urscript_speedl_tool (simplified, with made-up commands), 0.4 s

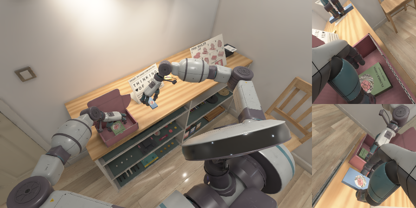R -46 827 750, -6 99 8, -80 0 -60, 38, tips 21 28 153, 30 87 154, 6 87 154. L -277 935 625, -5 99 10, -80 2 -60, 87, tips 22 -6 153, 30 -113 155, 5 -113 154. Base. Camera 1839, -1 75 66, 100 1 0

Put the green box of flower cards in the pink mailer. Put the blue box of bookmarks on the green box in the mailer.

right: speedl(in_tool([-0.021, 0.087, 0.025, 0.00, 0.00, 0.00]), a=5)
right: rq_move(205)
right: set_thumb([0.000, 0.000, 0.000])
right: set_index([0.000, 0.000, 0.000])
right: set_middle([0.000, 0.000, 0.000])
left: speedl(in_tool([-0.009, 0.060, -0.171, 0.00, 0.00, 0.00]), a=5)
left: rq_move(66)
left: set_thumb([-0.003, 0.005, 0.000])
left: set_index([0.000, 0.000, 0.000])
left: set_middle([0.000, 0.000, 0.000])
set_base([0.000, 0.000, 0.000])
